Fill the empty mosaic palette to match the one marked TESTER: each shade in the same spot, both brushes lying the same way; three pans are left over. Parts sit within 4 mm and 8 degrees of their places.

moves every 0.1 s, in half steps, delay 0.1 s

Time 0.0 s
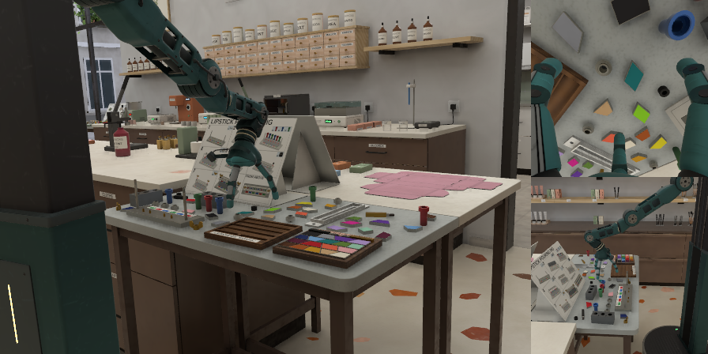C510 R484574588500600500547500588148t500416653i573542653m427542653e462491551

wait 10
Rt500506500i495497500m505497500
Rt500512500i490494500m510494500
Rt500511500i490494500m510494500
Rt500509500i491495500m509495500
Rt500506500i497498500m503498500
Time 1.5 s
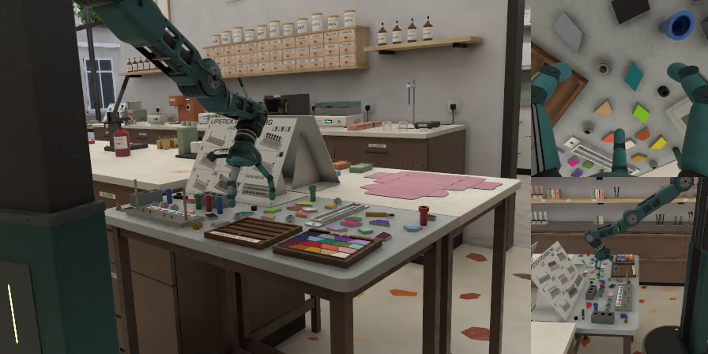C510 R484574588500600500547500588125t500429653i561535653m439535653e462491551

Rt500505500i497498500m503498500
Rt500496500i496498500m504498500
Rt500506501i483490500m517490500
Rt500501500i499499500m501499500
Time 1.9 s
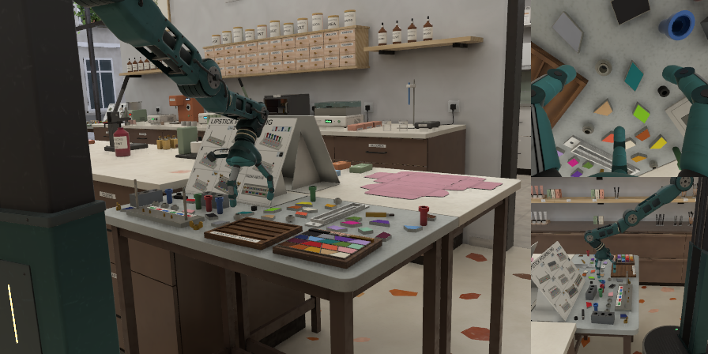C510 R484574588500600500547500588112t500432653i554531653m446531653e462491551

Rt500508500i493496500m507496500
Rt500515499i486492499m514492499
Rt500502499i495497499m505497499
Rt500502499i497498499m503498499
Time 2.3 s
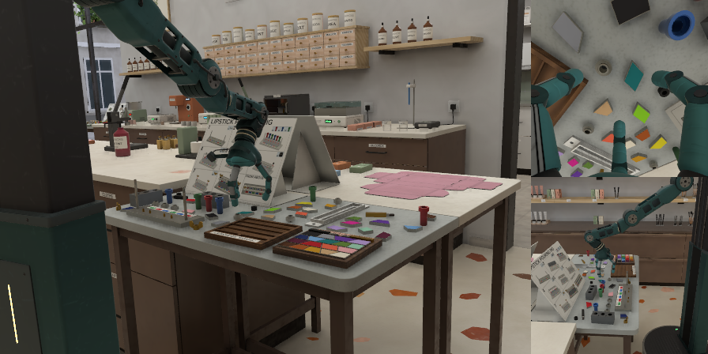C510 R484574588500600500547500588085t500444653i542524653m458524653e462491551

Rt500504500i499499500m501499500
Rt500511500
Rt500505500i492495499m508495499
Rt500514498i479488495m521488495
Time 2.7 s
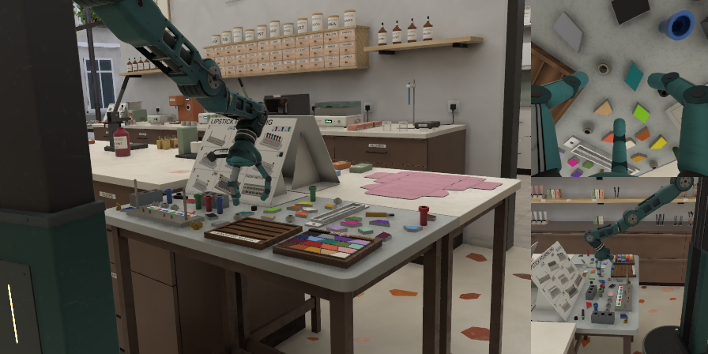C510 R484574588500600500547500588079t500450653i540523652m460523652e462491551

Rt500501500i499499500m501499500
Rt500509499i494497499m506497499
Rt500503496i505503497m495503497
Rt500508490i497498488m503498488
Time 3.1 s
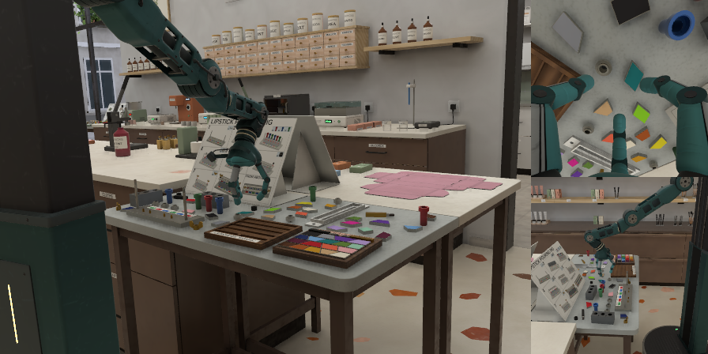C510 R484574588500600500547500588059t500459651i531518650m469518650e462491551

Rt500509487i495497487m505497487
Rt500510489i494497490m506497490
Rt500509497i494497500m506497500
Rt500495504i501500499m499500499
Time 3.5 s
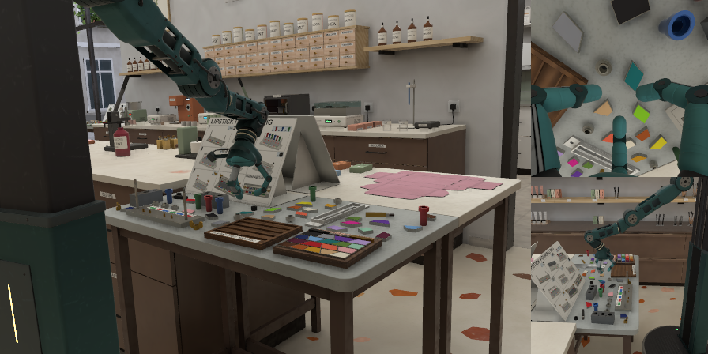C510 R484574588500600500547500588042t500471638i525515638m475515638e462491551

Rt500496500i500500499m500500499
Rt500500497
Rt500504496i499499498m501499498
R513498518508502493500t500506497i492495495m508495495
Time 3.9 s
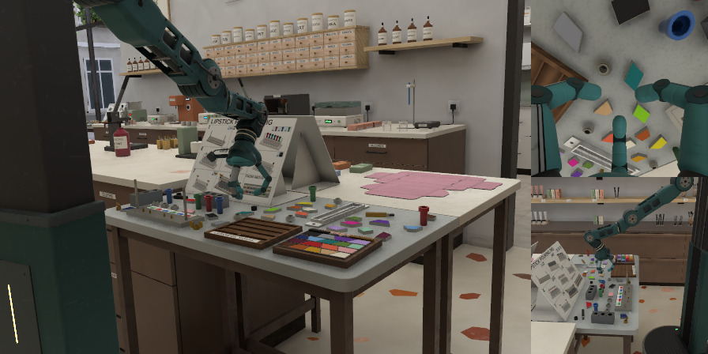C510 R484574588500600500547500588044t500468638i525515637m475515637e462491551

R530492545523502485500t500501499i501500500m499500500
R551484549527518471500t500501500i502501501m498501501
R570480531525544458500t500499500
R575482511523564455500
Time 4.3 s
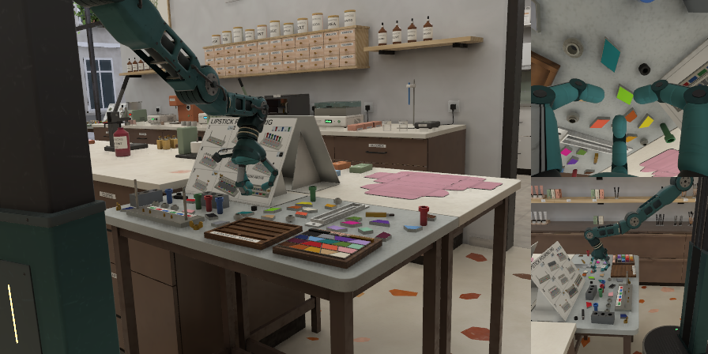C510 R493572596517598513554480582040t500471636i524514636m476514636e460495548

R570490495519572457500
R562492484518576462500
R554492474520578466500
R543494467523580471500
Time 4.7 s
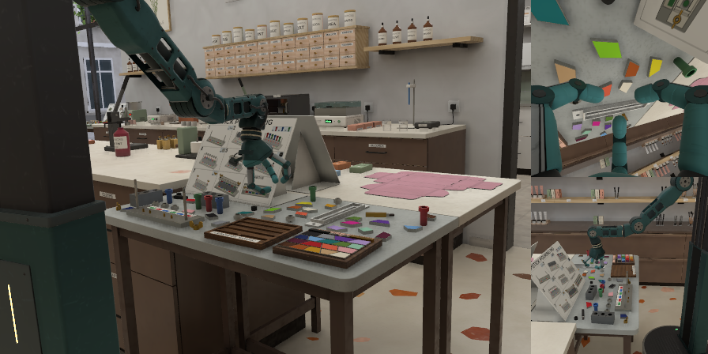C510 R510569594555584505578447533041t500471636i525514636m475514636e457505541

R532494463525580475500
R522494462525580479500
R514496460527580483500
R504498463532580487500
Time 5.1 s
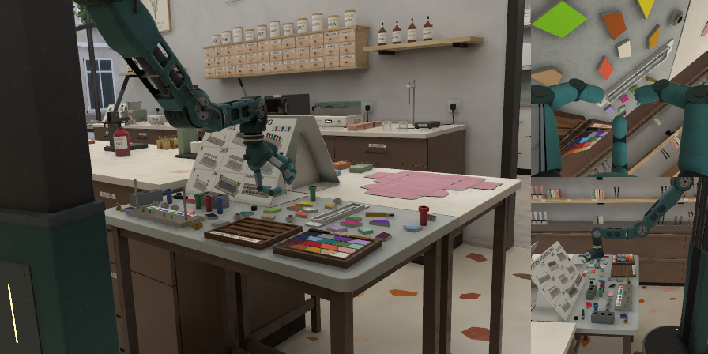C510 R516567585564575483571434474041t500471636i525514636m475514636e455510535

R496502464534580490500
R488504470536580494500
R482506476538578499500
R474508482540576502500
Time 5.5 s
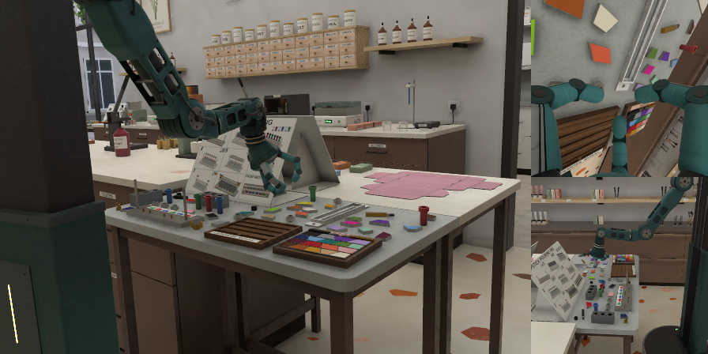C510 R513568578552579468536446424041t500471636i525514636m475514636e452515529

R471510489542576506500
R469524499544574509500
R468548509546570513500
R474566510536552512500
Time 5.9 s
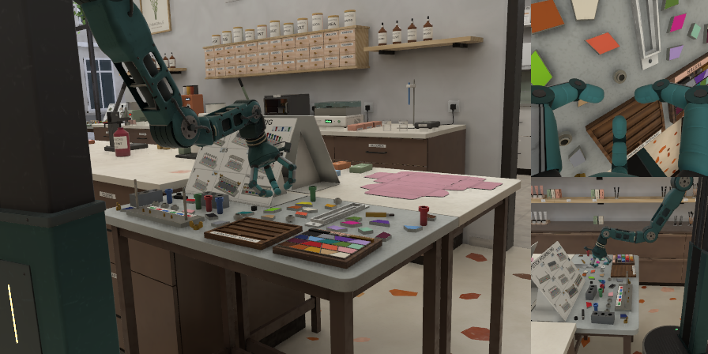C510 R507572577532590472495472404041t500471636i525514636m475514636e450518524

R483574507520528507500
R492556502508512502500
R496524500
hold
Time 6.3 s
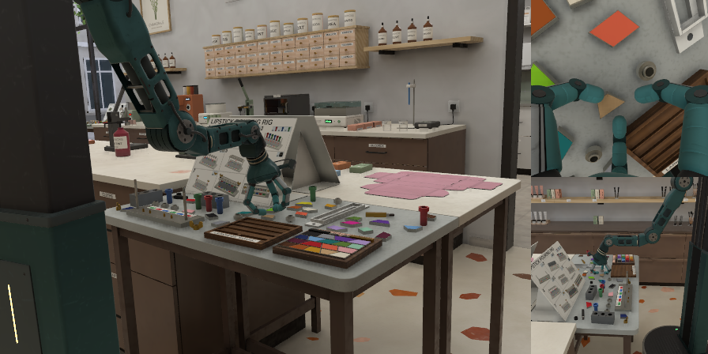C510 R503586579522595479476484404041t500471636i525514636m475514636e448520521

R500500500
hold
hold
R498502501
R497508502
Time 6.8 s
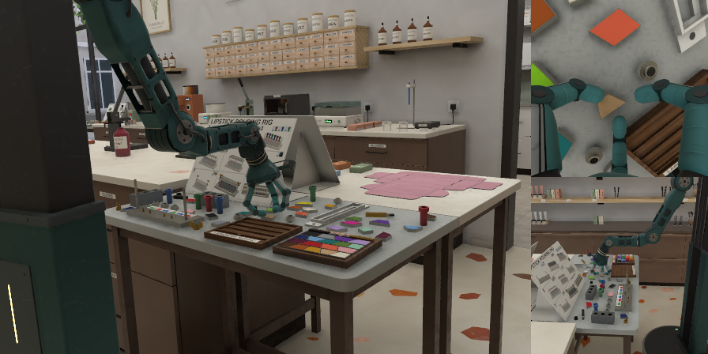C510 R503586579523595479476485404041t500471636i525514636m475514636e448520521

R496514500
R498512501
R500508500
hold
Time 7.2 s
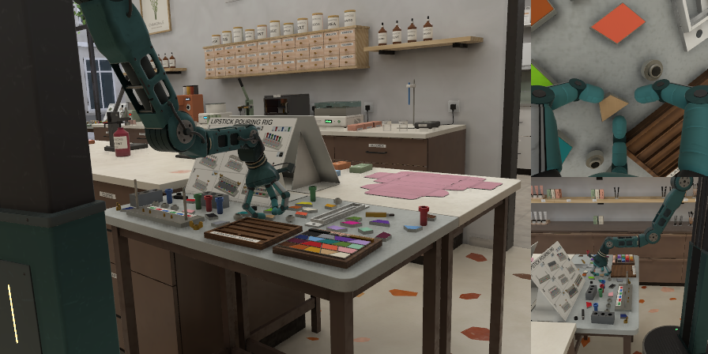C510 R503588579523595479477484404041t500471636i525514636m475514636e448520521

hold
Rt500504500i498499500m502499500
Rt500506500i496498500m504498500
hold
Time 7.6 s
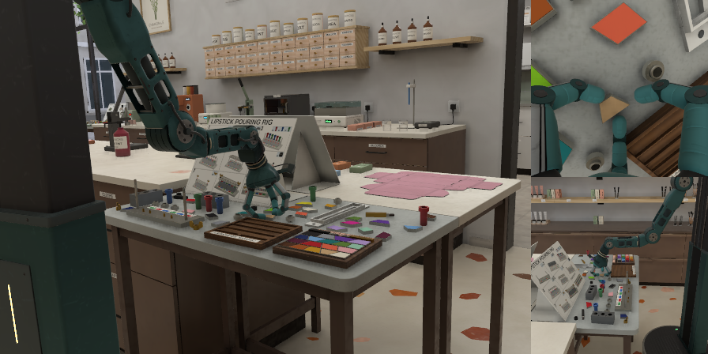C510 R503588579523595479477484404039t500473636i524514636m476514636e448520521

Rt500503500i496498500m504498500
Rt500502500i496498500m504498500
Rt500498500i496498500m500500501
Rt500500499i499499499m502499499
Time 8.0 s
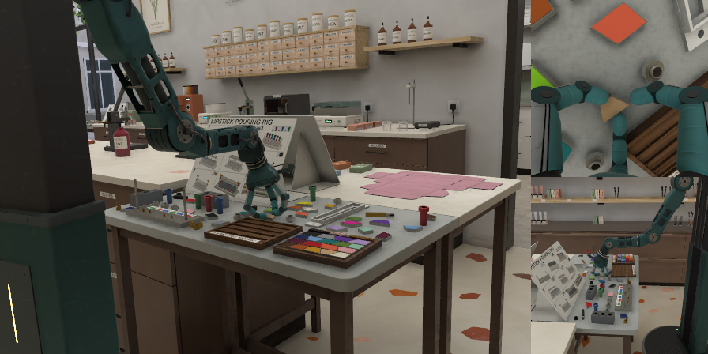C510 R503588579523595479477485404030t500476636i519511636m479512637e448520521

Rt500502498i497498498m505497497
Rt500507497i494496496m509495495
hold
R499496498
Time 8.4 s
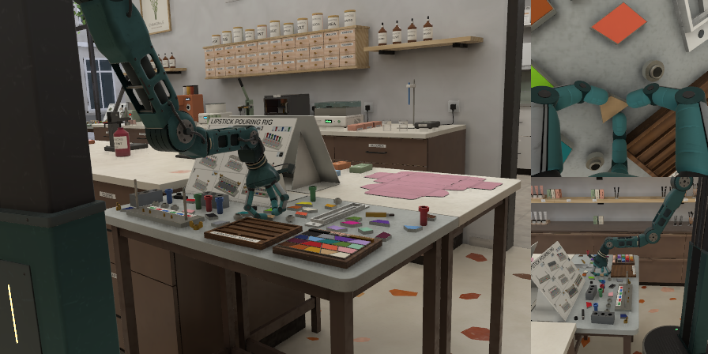C510 R503588579523595479477485404026t500476636i514508633m479512637e448520521

R496478493
R492462482
R485458458500496500500
R475466436500492500500
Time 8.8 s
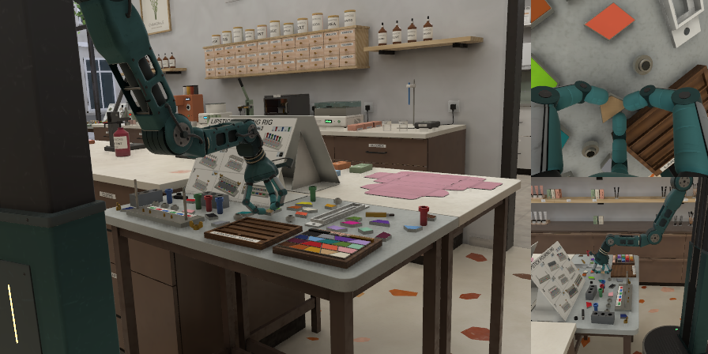C510 R501582575523595480478485404024t500476636i512507632m480512637e445523516

R472482426500492500500
R473498428498492501500
R480514449498494501500
R490520474
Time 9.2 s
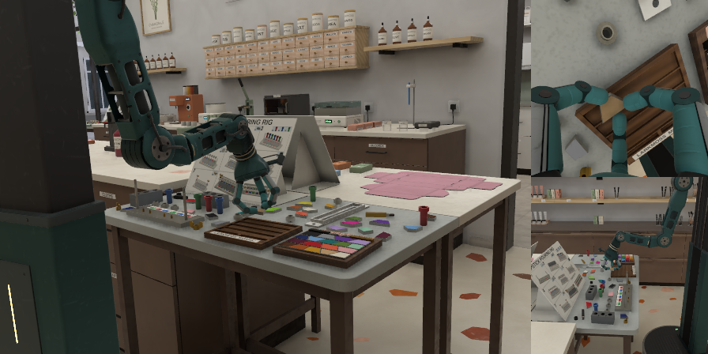C510 R496581560524595482484485402024t500476636i512507632m480512637e437527503

R497514490
hold
hold
hold
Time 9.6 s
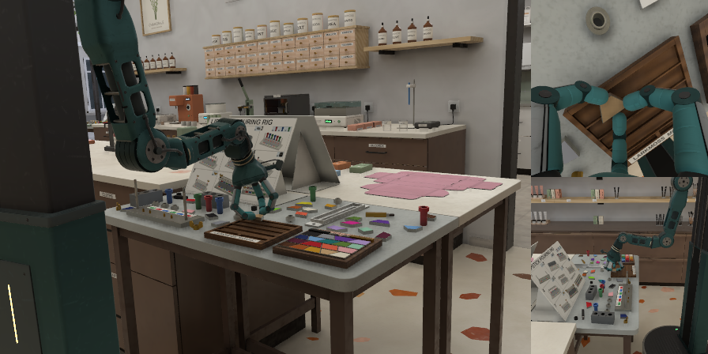C510 R495582559524595481484485403024t500476636i512507632m480512637e436528502

R500502500
R501508502
R499510503
R498512501
